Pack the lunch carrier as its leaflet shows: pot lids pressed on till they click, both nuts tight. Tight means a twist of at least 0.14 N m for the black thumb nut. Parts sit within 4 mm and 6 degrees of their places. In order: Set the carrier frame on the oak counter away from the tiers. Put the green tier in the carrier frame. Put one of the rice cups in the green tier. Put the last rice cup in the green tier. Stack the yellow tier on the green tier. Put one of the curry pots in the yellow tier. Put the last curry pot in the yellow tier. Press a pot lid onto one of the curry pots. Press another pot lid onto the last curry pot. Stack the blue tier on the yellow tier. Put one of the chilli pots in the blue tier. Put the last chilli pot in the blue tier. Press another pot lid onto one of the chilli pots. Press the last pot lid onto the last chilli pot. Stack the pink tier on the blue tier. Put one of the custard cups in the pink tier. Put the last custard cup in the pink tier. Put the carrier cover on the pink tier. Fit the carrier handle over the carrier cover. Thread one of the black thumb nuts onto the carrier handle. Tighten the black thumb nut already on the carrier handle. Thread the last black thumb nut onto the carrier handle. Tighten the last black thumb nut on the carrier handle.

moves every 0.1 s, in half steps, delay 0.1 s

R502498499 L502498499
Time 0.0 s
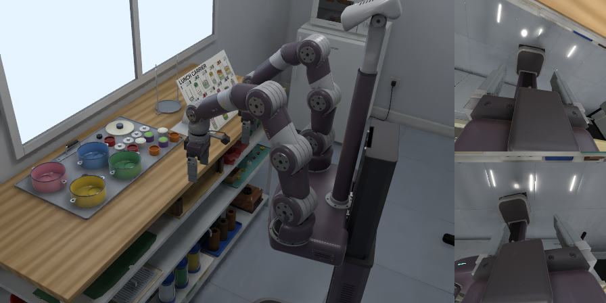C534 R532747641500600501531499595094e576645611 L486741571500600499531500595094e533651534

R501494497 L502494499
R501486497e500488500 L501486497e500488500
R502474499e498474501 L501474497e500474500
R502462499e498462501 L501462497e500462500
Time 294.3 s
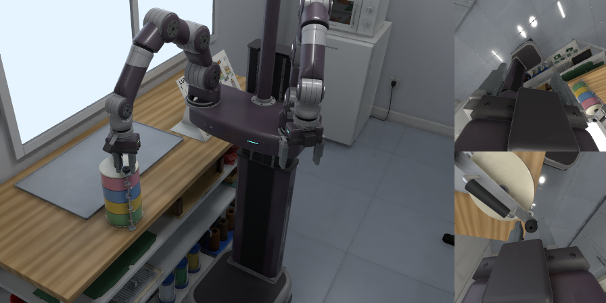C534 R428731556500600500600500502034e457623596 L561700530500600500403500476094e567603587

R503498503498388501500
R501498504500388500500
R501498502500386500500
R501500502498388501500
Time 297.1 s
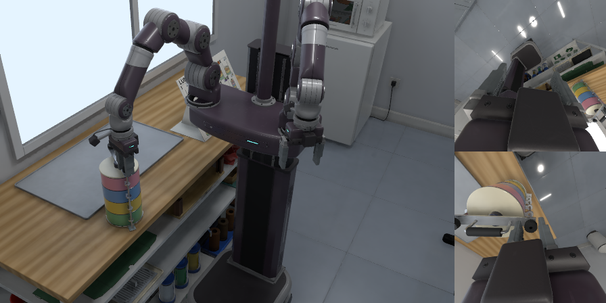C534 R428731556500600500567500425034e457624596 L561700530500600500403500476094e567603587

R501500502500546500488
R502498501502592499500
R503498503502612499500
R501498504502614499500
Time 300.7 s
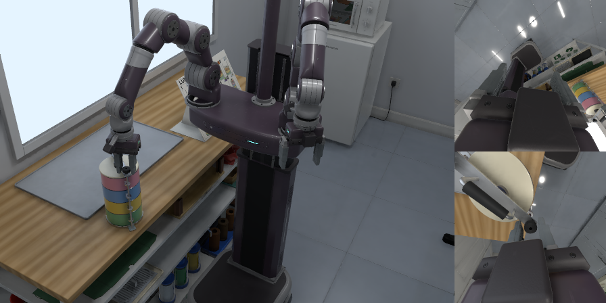C534 R428731557500600500600500500034e457624596 L561700530500600500403500476094e567603587

R500498500498386501500
R501498502500386500500
R501498502500388500500
R501498502498386501500
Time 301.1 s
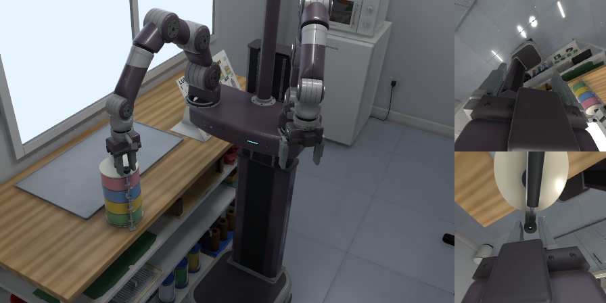C534 R428731557500600501566500575034e457624596 L561700530500600500403500476094e567603587

R501498502498386501500
R501498502500388500500
R502498501500388500500
R502498501500388500500
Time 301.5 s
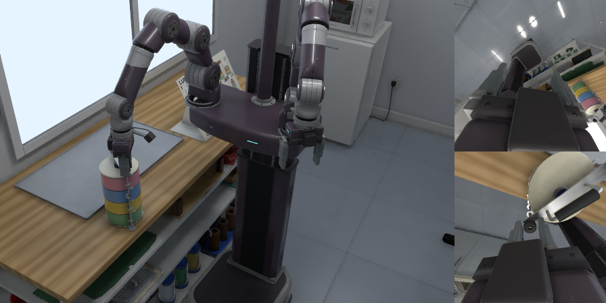C534 R428731557500600500488500599034e457624596 L561700530500600500403500476094e567603587

R501498502498388501500
R501498502498386501500
R501500502500388500500
R501498502501386502500
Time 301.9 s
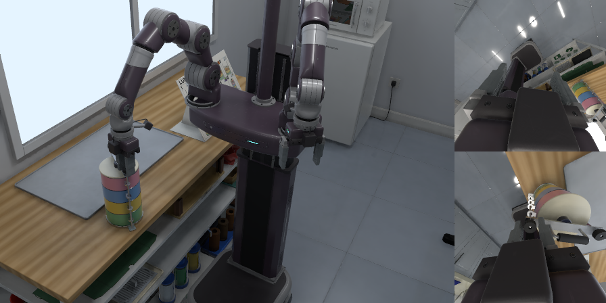C534 R428731557500600500419500558034e457623596 L561700530500600500403500476094e567603587

R501498502499386502500
R502498501498386501500
R501498502500386500500
R501498502500386500500
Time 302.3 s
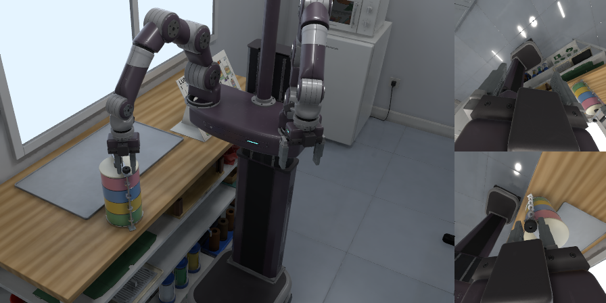C534 R428731556500600500402500478034e457623596 L561700530500600500403500476094e567603587

R501500502498388501500
R501500502498386501500
R501498502499386502500
R502498501499388502500
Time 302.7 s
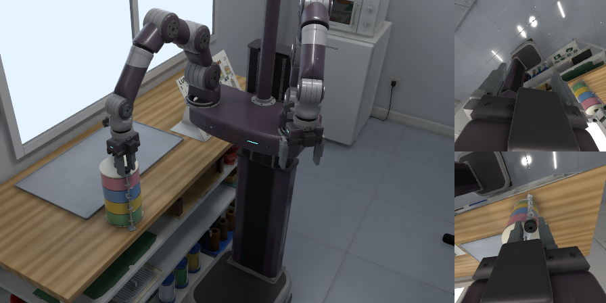C534 R428731557500600500451500413034e457624596 L561700530500600500403500476094e567603587

R502498501500388500500
R501498502500388500500
R501498502498386501500
R501498502498394501500
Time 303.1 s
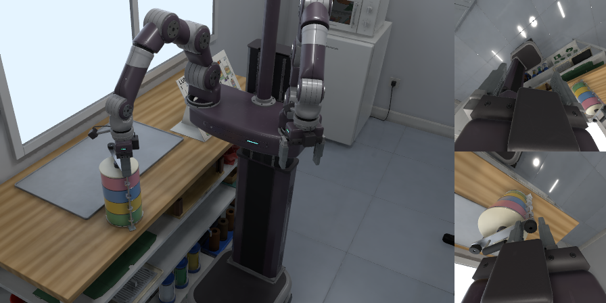C534 R428731556500600500532500405034e457624596 L561700530500600500403500476094e567603587

R501498502500434500500
R501498502500476500500
hold
hold
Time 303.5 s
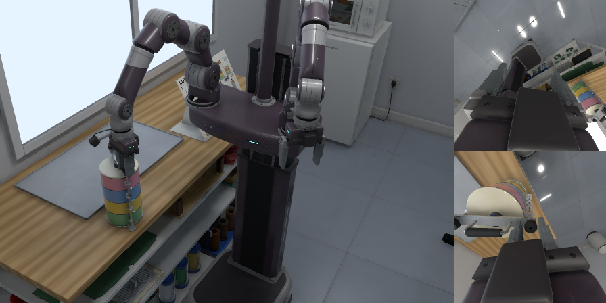C534 R428731556500600500567500426034e457624596 L561700530500600500403500476094e567603587

R501498502500546500488
R502498501500594500500
R502498501500612500500
R501498502502614499500
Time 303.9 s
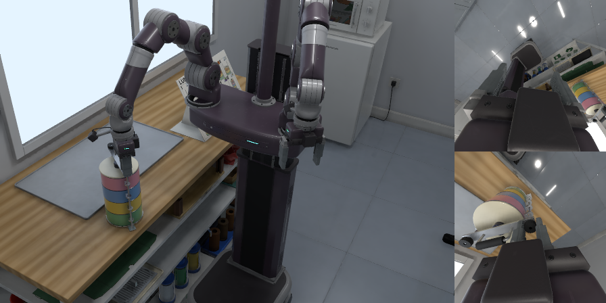C534 R428731556500600500529500404025e457624596 L561700530500600500403500476094e567603587

R501498504502614499500
R501498504502612499500
R501498504502612499500
R501498504502614499500
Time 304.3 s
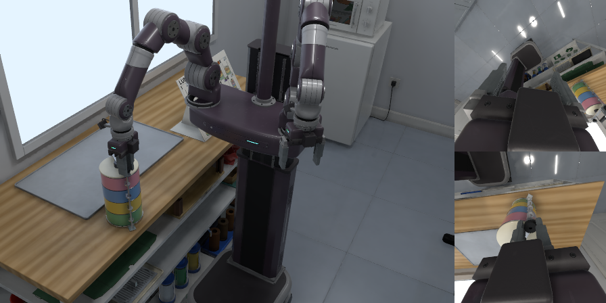C534 R428731556500600500449500414025e457624596 L561700530500600500403500476094e567603587

R501498504502614499500
R501498504502612499500
R501498504502612499500
R501498504502614499500
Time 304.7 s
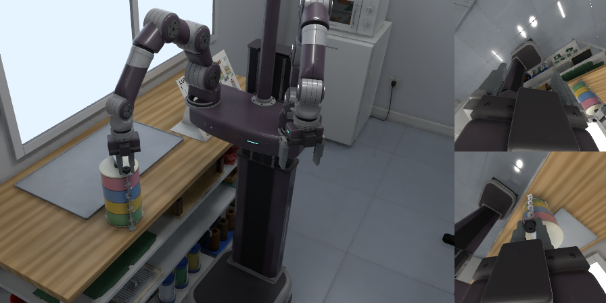C534 R428731556500600500402500481025e457624596 L561700530500600500403500476094e567603587

R501498504502612499500
R503500503502612499500
R503500503502612499500
R501500504499614498500
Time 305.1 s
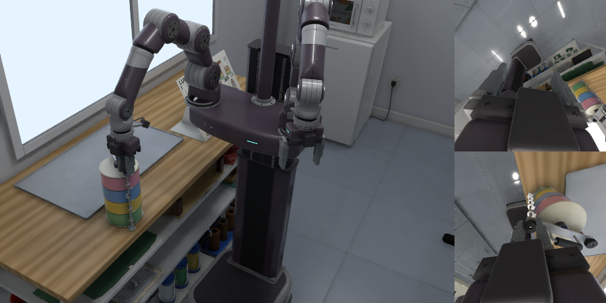C534 R428731556500600501420499560025e457624595 L561700530500600500403500476094e567603587

R501500504500614500500
R501500504502614499500
R501500504502614499500
R503500503502614499500
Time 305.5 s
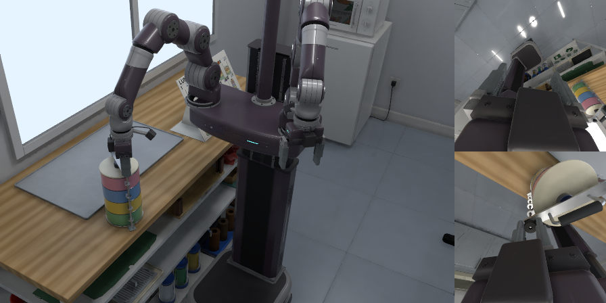C534 R428731556501600500492500600025e457624595 L561700530500600500403500476094e567603587

R503500503502612499500
R501500504502612499500
R501500504502612499500
R501500504502614499500
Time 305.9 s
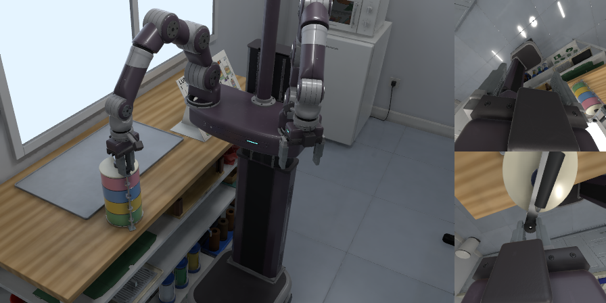C534 R428731556501600500568499573025e457624595 L561700530500600500403500476094e567603587

R501500502502614499500
R501500502502614499500
R501500502500612500500
R501500502500606500500
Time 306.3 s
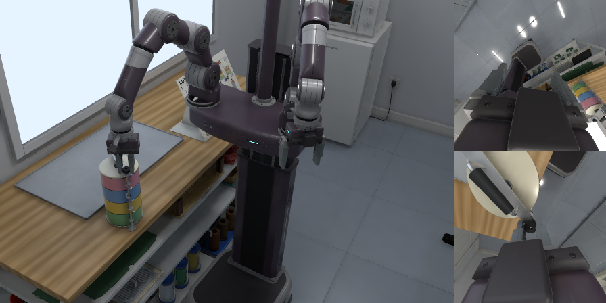C534 R428731556501600500600499497025e457624595 L561700530500600500403500476094e567603587

R501500502502566499500
R501500504500524500500
R501498504500504500500
hold
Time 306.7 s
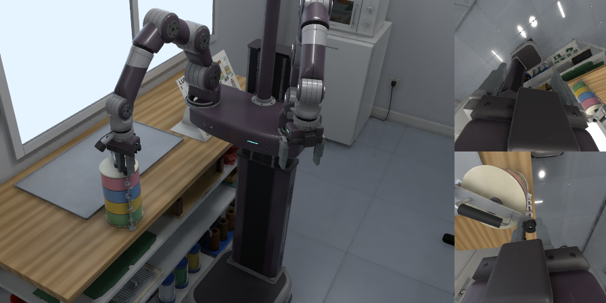C534 R428731556500600499591499458025e457624596 L561700530500600500403500476094e567603587

hold
R501498502500452500514
R501498502498406501509
R501498502498388501500
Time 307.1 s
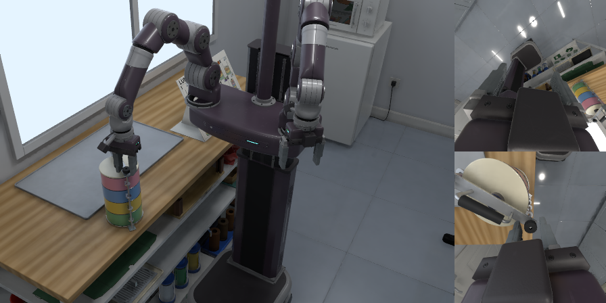C534 R428731556501600500598499480038e457624596 L561700530500600500403500476094e567603587

R501500502498386501500
R502500501498388501500
R502498501498388501500
R501498502499388502500
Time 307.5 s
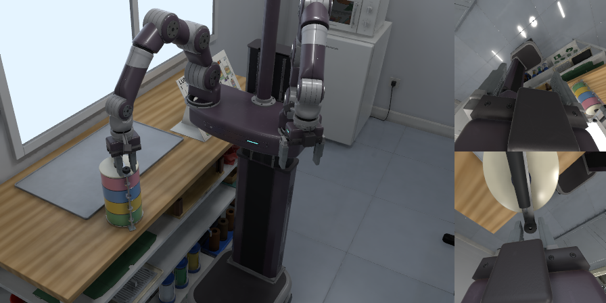C534 R428731556501600500581500559034e457624596 L561700530500600500403500476094e567603587

R501498502499386502500
R501498502500386500500
R501498502500388500500
R501498502498388501500
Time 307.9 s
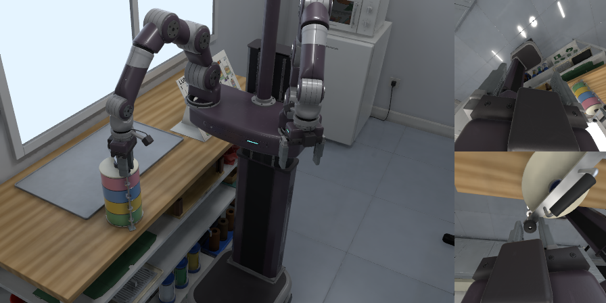C534 R428731556500600500510500600034e457624596 L561700530500600500403500476094e567603587

R501498502498386501500
R501498502498386501500
R502498501500388500500
R502498501500386500500
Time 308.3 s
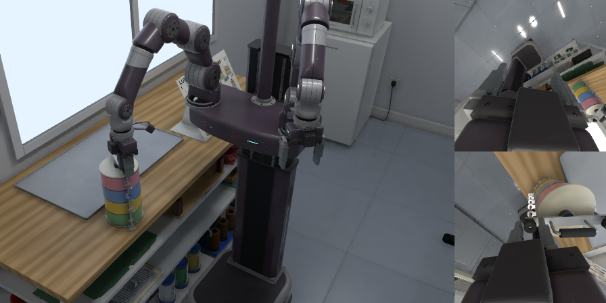C534 R428731556501600499432501574034e457624596 L561700530500600500403500476094e567603587

R501498502498388501500
R501498502498388501500
R501498502498388501500
R501498502499386502500
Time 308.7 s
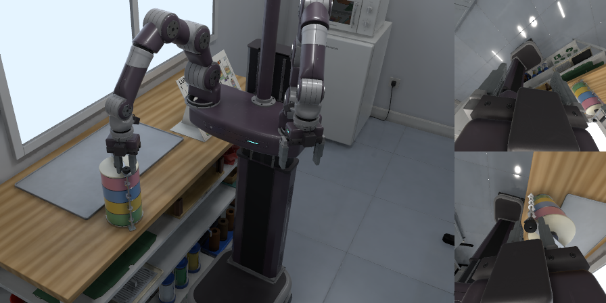C534 R428731556501600500400501499034e457624596 L561700530500600500403500476094e567603587

R501500502499388502500
R502500501498388501500
R501498502498386501500
R501498502498386501500
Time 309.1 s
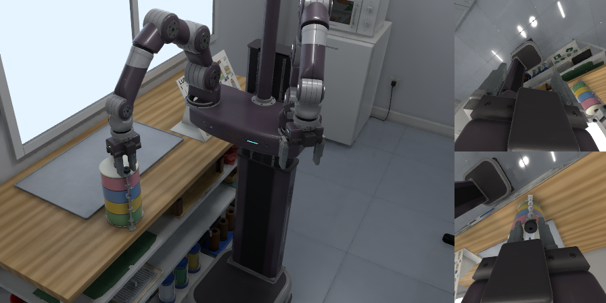C534 R428731556501600500434500425034e457624596 L561700530500600500403500476094e567603587

R501498502499388502500
R501498502499388502500
R501498502498386501500
R501498502500388500500
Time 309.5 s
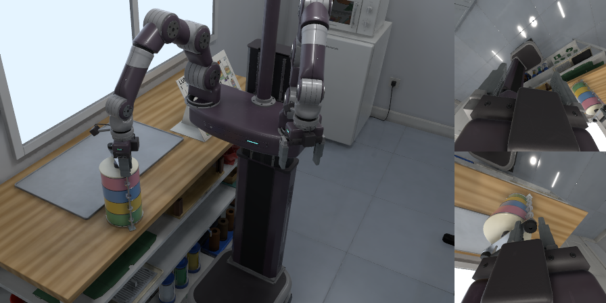C534 R428731556500600500512500401034e457624596 L561700530500600500403500476094e567603587

R501498502498396501500
R502498501498434501500
R501498502500476500500
hold
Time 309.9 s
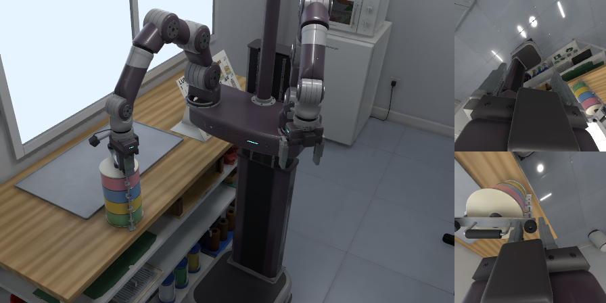C534 R428731556501600500566500425034e457624596 L561700530500600500403500476094e567603587

hold
R501500502500548500488
R501498502500594500500
R501498504501612502500
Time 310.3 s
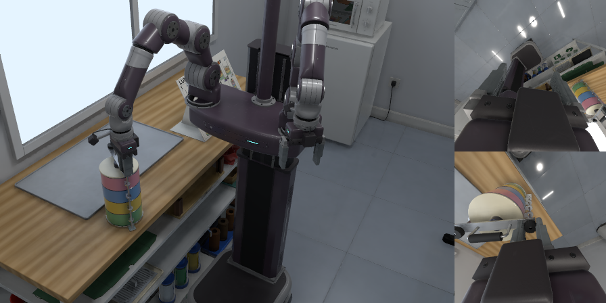C534 R428731556501600500547500412025e457624596 L561700530500600500403500476094e567603587

R501498504502612501500
R501498504502614499496
R503498503502614499500
R503498503502612499500
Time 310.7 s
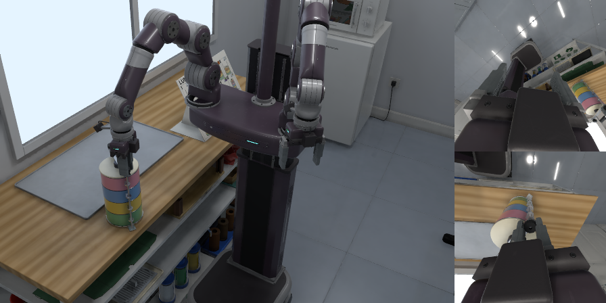C534 R428731556500600500467500406025e457624596 L561700530500600500403500476094e567603587

R503498503502614499500
R503498503501614498500
R501498504501614498500
R501498504502614499500
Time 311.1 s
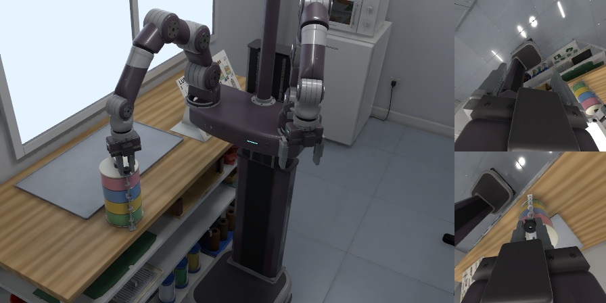C534 R428731556500600500408500462025e457624596 L561700530500600500403500476094e567603587

R501498504502614499500
R501498504501612498500
R501498502502614499500
R501500502502612499500
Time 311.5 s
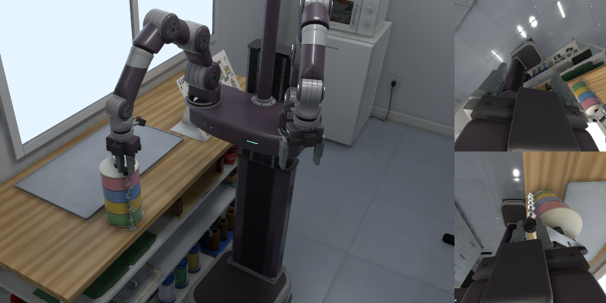C534 R428731556501600501410500543025e457624595 L561700530500600500403500476094e567603587

R501500502500614500500
R501500504500614500500
R501500504502612499500
R501500504502612499500
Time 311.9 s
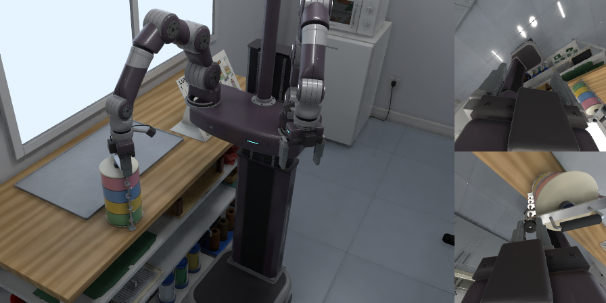C534 R428731556501600500472500596025e457624595 L561700530500600500403500476094e567603587

R501500504502612499500
R501500504502614499500
R501500504502614499500
R501500504502612499500
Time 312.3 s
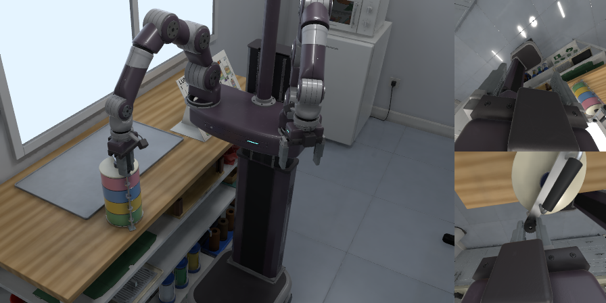C534 R428731556501600500553500585025e457624595 L561700530500600500403500476094e567603587

R501500504502612499500
R501500504502612499500
R501500504502612499500
R501500504502614499500
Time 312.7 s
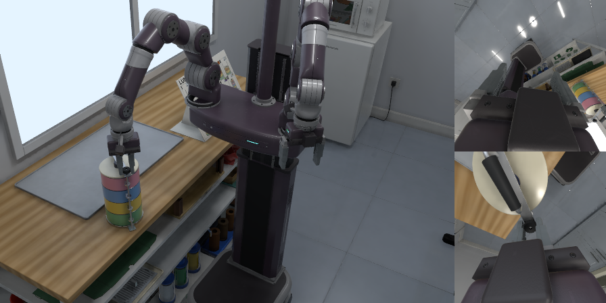C534 R428731556500600500598500518025e457624596 L561700530500600500403500476094e567603587

R501500504502606499500
R501500504502566499500
R501500504502524499500
R501500504500504500500
